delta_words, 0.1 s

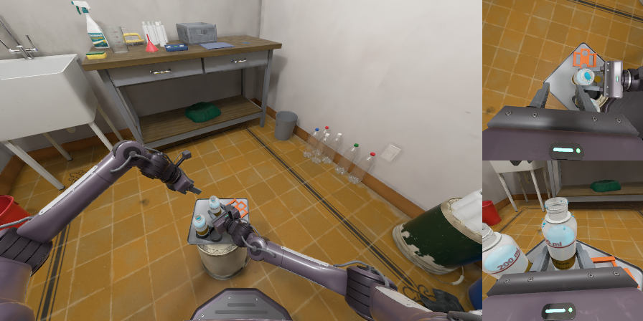R -116 676 375, -59 40 70, 76 0 65, 49. L -192 541 402, 35 89 29, 64 0 -77, 52. Base. Camera 1150, 0 70 72, 100 0 0

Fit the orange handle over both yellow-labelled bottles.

R right 16 up 20 near 18 tipaway 0 close 4 L right 0 B500500500
